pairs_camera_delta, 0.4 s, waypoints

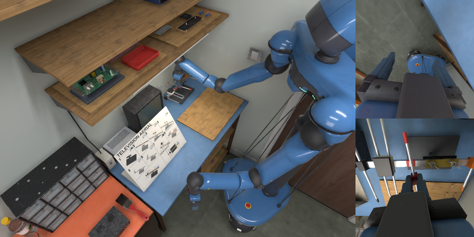R 12 -244 1530, 1 61 79, 41 -72 56, 15. L 86 417 1102, 4 63 77, -4 -77 63, 94. Base. Camera 1196, -4 -63 -77

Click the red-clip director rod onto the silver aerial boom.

R: position x=-30 y=-6 z=+7 rotation rx=-1.2 ry=+7.1 rz=+6.0 grip=-15 | L: position x=+0 y=+0 z=+0 | base forward=+0 left=+0 turn_left=+0.0
